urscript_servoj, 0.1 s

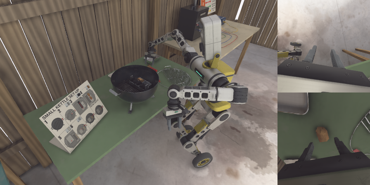R joints 10 108 -58 68 -32 60 77, 248 -655 798, 17 20 -97, -75 66 1, 69. L joints -39 137 42 92 -70 91 -58, 461 344 1009, 0 31 -95, 100 0 0, 47. Torso joints 316. Base. Camera 824 880 1773, -22 -73 -64, -96 29 0
servoj([0.1697, 1.8832, -1.0117, 1.1948, -0.5631, 1.0394, 1.3450]) # right
rq_move(96) # right
servoj([-0.6856, 2.3983, 0.7273, 1.5995, -1.2297, 1.5929, -1.0102]) # left
rq_move(145) # left
set_torso([0.316])
set_base([0.000, 0.000, 0.0000])

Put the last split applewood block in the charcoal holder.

servoj([0.1538, 1.8263, -1.0097, 1.1664, -0.5787, 1.0062, 1.3372]) # right
set_base([0.000, 0.000, -0.0001])
